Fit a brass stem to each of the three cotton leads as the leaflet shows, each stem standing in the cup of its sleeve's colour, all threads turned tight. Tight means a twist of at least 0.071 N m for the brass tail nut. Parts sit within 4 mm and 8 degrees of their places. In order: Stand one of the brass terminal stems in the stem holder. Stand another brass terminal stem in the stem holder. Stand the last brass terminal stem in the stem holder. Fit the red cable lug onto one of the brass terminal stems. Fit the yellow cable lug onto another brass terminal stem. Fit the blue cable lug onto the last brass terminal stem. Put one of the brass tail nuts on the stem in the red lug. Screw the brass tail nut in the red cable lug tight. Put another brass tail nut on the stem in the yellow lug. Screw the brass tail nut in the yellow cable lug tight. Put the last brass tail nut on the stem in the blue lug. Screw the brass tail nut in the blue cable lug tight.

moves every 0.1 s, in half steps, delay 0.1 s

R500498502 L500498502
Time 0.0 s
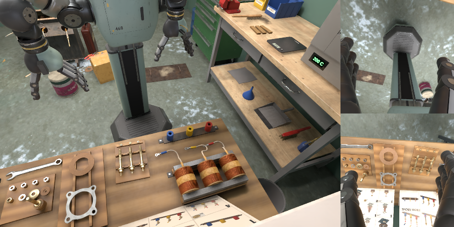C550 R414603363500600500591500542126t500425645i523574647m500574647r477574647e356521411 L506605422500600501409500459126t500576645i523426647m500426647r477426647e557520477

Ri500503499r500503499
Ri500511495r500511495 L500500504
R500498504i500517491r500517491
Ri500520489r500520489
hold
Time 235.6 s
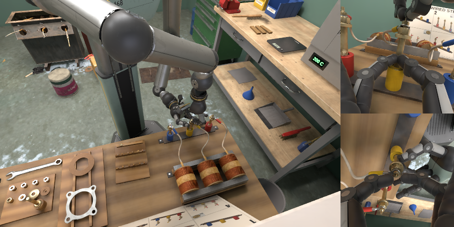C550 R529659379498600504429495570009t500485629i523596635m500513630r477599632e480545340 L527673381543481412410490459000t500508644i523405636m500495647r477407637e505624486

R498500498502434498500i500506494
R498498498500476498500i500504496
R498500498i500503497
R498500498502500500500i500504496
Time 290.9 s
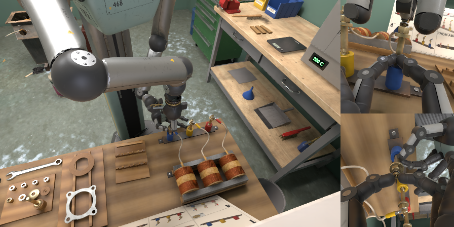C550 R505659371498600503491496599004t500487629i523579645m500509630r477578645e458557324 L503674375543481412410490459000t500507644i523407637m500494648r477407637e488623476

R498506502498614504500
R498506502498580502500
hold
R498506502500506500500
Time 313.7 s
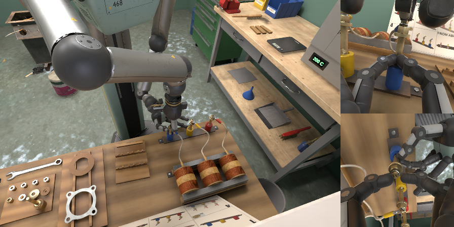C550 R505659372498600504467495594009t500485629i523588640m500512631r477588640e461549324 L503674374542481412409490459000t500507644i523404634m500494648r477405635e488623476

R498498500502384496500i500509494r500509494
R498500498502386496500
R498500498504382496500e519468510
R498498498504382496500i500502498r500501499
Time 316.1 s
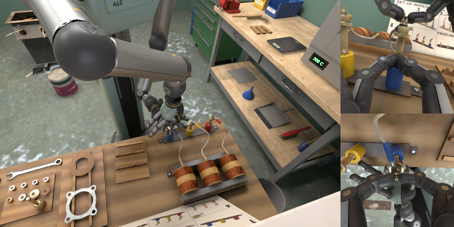C550 R505659371497600504404499471004t500487629i523599632m500509630r477598633e463546325 L503674374542481412409490459000t500507644i523404634m500494648r477405635e488623476

R498502502498618504500t500505498i500498502m500493497r500497503
R498502502496616504500e490526499
R498502502496618504500t500506497i500497503m500492496r500497503e496514500
R498504502496618504500i500496503m500491495r500498501
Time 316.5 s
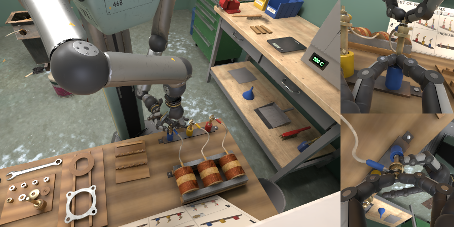C550 R505659371498600505418495557004t500487629i523597633m500509630r477596635e460553324 L503674374542481412409490459000t500507644i523404634m500494648r477405635e488623476

R498504502496618504500t500507496i500495504m500490494r500500499
R498502502498618504500
R498502502498618504500t500508496i500496502m500489494r500497502e492518501
R498504502496616504500t500508495m500488493e502502502
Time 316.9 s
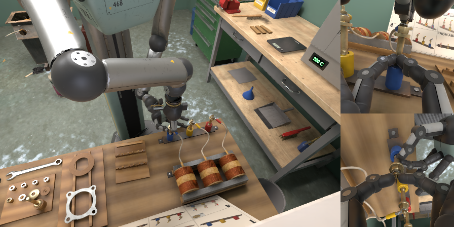C550 R506659371498600505492495600004t500487629i523593637m500509630r477594636e457558324 L503674374542481412409490459000t500507644i523404634m500494648r477405635e488623476

R498504502496614504500
R498502502498578504500t500509495i500498501m500486492r500496503
R498502502500534502500
Rt500510494i500498502m500485491r500497502
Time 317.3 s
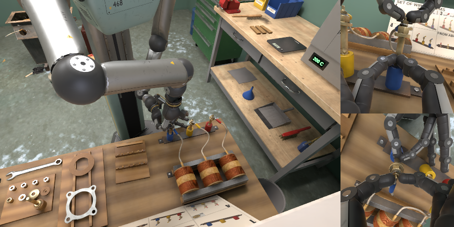C550 R506659371498600504563498578004t500487629i523590638m500509630r477590638e457560324 L503674374542481412409490459000t500507644i523404634m500494648r477405635e488623476

Ri500497502m500484490
Rm500486492e502496500
Rt500504498i500499500m500494497
R498500502t500499500i500502499m500500501r500501499e506486500
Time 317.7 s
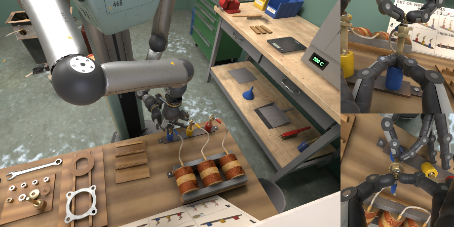C550 R506659371498600504566498575004t500487629i523587640m500509630r477588640e457560324 L503674374542481412409490459000t500507644i523404634m500494648r477405635e488623476

Rm500501500e510478499
R498498502500498500500t500499500
R498498502500476498500t500498500m500502500r500501500
R498498500502448498500m500502500e508480499
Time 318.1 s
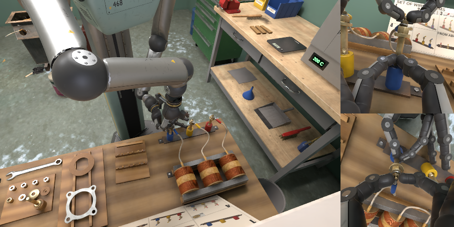C550 R506659371497600504565498576005t500487629i523589639m500510630r477588640e458557324 L503674374542481412409490459000t500507644i523404634m500494648r477405635e488623476

R498498498502418498500
R500498500504396496500i500504497m500502500r500504497
R498498500504386496500t500501500i500509494r500508494
R496500498504384496500i500511492r500508494
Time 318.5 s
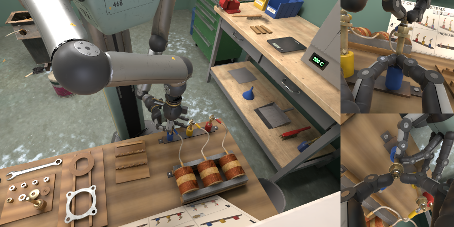C550 R506659372498600505513496599009t500485629i523589639m500511631r477590639e460552324 L503674374542481412409490459000t500507644i523404634m500494648r477405635e488623476

R498500498504384496500i500509493r500509493
R500498500502382496500i500505495r500506495
R498498500502384496500i500503497r500505496
R498498498504384496500i500502498
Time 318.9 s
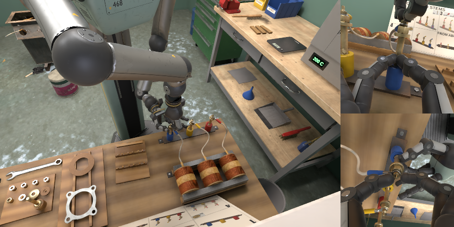C550 R505659371498600504432495573009t500486629i523600631m500512631r477600632e463547325 L503674374542481412409490459000t500507644i523404634m500494648r477405635e488623476

R498500498504386496500i500502499
R498500498504384496500e521462512
R500498498504384496500
R500498498502384496500
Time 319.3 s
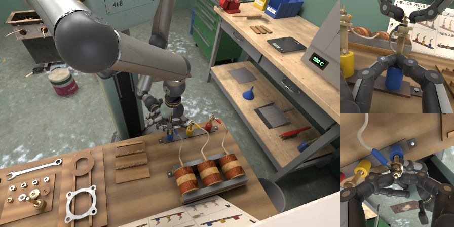C550 R505659371498600505400498494009t500486629i523603629m500512631r477602629e467540327 L503674374543481412409490459000t500507644i523404634m500494648r477405635e488623476

R500500498502388496500
R498502498504390496500
R498500498502422498500e506492505
R498500500
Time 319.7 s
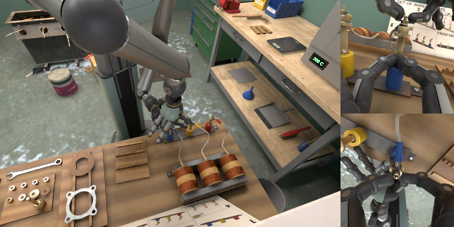C550 R505659371498600504439502421009t500486629i523603629m500512631r477602629e471533330 L503674374542481412409490459000t500507644i523404634m500494648r477405635e488623476

R500500500500494500500
hold
hold
R498502500m500499500
